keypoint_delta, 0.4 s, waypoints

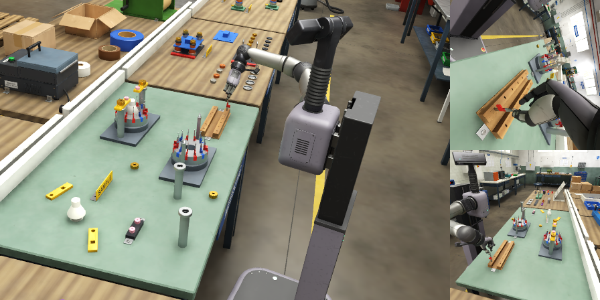R 118 899 1981, -26 97 4, -17 -1 -99, 6, tips 13 26 105, 13 52 106, 5 37 62, -9 34 55. Base. Camera 1000, 6 51 86, 99 -11 0

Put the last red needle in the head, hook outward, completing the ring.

R500528502501500500501501509t500500500i500500500m500500500r500500500
